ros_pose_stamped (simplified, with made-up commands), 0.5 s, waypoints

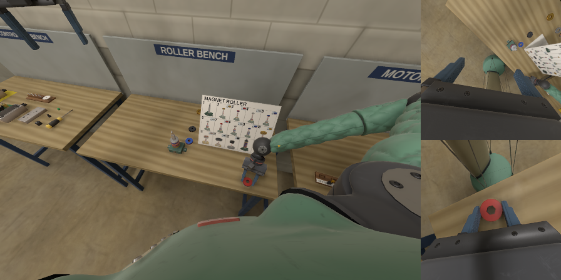R 328 -295 17, -39 36 -85, 68 73 0, 47. L 686 234 590, 0 0 -100, 0 -100 0, 110. Base. Head -18 53. Camera 132 -24 735, 57 -18 -80, -31 -95 0
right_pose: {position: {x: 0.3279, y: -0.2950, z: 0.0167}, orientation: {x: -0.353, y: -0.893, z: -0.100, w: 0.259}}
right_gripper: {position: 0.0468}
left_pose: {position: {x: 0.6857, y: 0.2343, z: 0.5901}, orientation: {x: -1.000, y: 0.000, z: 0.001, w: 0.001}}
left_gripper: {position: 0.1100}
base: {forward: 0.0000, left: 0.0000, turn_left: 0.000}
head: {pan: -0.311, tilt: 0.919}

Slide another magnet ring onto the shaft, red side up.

right_pose: {position: {x: 0.4402, y: -0.1860, z: 0.1178}, orientation: {x: -0.416, y: -0.866, z: -0.121, w: 0.249}}
right_gripper: {position: 0.0372}
left_pose: {position: {x: 0.6866, y: 0.2347, z: 0.5896}, orientation: {x: -1.000, y: 0.000, z: 0.001, w: 0.001}}
base: {forward: 0.0002, left: 0.0001, turn_left: 0.000}
